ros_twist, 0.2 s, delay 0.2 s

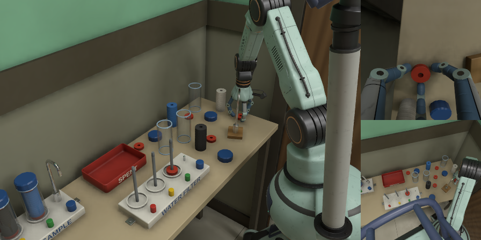R 221 -399 835, -1 0 -100, 59 80 0, 46, tips 0 -30 146, 27 16 146, -27 16 146. Base. Camera 66 868 1619, 27 -80 -54, -95 -31 -2

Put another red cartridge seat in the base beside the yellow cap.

twist: {linear: {x: 0.000, y: 0.000, z: 0.000}, angular: {x: 0.00, y: 0.00, z: 0.00}}
gripper: {position: 0.035}
thumb: {thumb_x: 0.000, thumb_y: 0.015, thumb_z: 0.000}
index: {index_x: -0.008, index_y: -0.004, index_z: 0.000}
middle: {middle_x: 0.005, middle_y: -0.005, middle_z: -0.001}
cmd_vel: {linear: {x: 0.000, y: 0.000}, angular: {z: 0.00}}
